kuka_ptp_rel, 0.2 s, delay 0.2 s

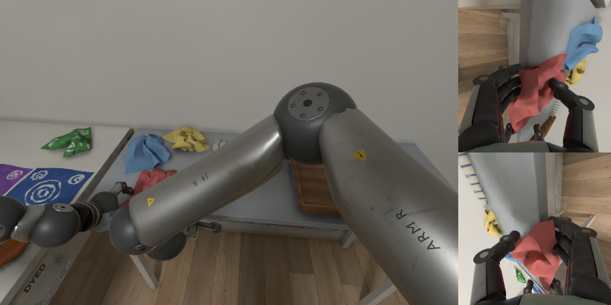R joints 105 -23 -115 98 -79 -32 38, 494 153 20, 72 6 -69, -70 6 -72, 45, tips 0 -35 145, 23 29 147, 0 28 147, -23 29 147. L joints 97 89 -119 138 -29 -40 -64, 495 326 26, 72 -7 -69, 70 6 72, 43, tips 0 32 145, 23 -28 147, 0 -28 147, -23 -28 147. Torso joints 616. Base. Camera 138 11 551, 75 6 -65, 9 -100 0

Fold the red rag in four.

R: PTP_REL {A1 -1.32, A2 0.32, A3 0.77, A4 -0.30, A5 -1.29, A6 -1.01, A7 -0.30}
R: GRIP(29.8)
R: SET_thumb({thumb_x 0.0, thumb_y 3.6, thumb_z 0.0})
R: SET_index({index_x 0.0, index_y -3.7, index_z 0.0})
R: SET_middle({middle_x 0.0, middle_y -2.9, middle_z 0.0})
R: SET_ring({ring_x 0.0, ring_y -3.5, ring_z 0.0})
L: PTP_REL {A1 -0.15, A2 0.20, A3 -0.18, A4 0.24, A5 0.35, A6 -0.20, A7 -0.32}
L: GRIP(27.1)
L: SET_thumb({thumb_x 0.0, thumb_y -3.6, thumb_z 0.0})
L: SET_index({index_x 0.0, index_y 2.9, index_z 0.0})
L: SET_middle({middle_x 0.0, middle_y 2.9, middle_z 0.0})
L: SET_ring({ring_x 0.0, ring_y 2.9, ring_z 0.0})
